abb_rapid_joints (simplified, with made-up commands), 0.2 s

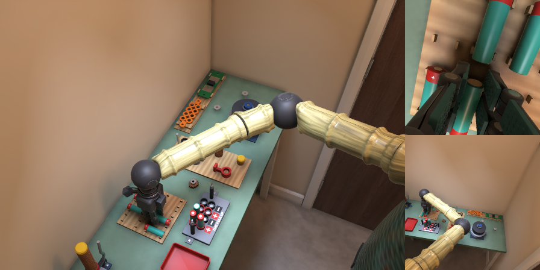R joints 72 19 94 85 73 86 56, 780 70 37, 1 1 -100, 17 -99 0, 20. Torso joints 730. Base. Camera 274 501 1195, 37 -53 -76, -82 -57 0
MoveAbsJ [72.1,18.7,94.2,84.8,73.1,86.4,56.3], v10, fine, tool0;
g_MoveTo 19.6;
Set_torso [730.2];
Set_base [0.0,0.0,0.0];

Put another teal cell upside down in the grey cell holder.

MoveAbsJ [72.9,20.0,95.6,87.6,73.1,87.2,56.9], v150, fine, tool0;
g_MoveTo 10.7;
Set_base [-0.1,0.0,0.0];
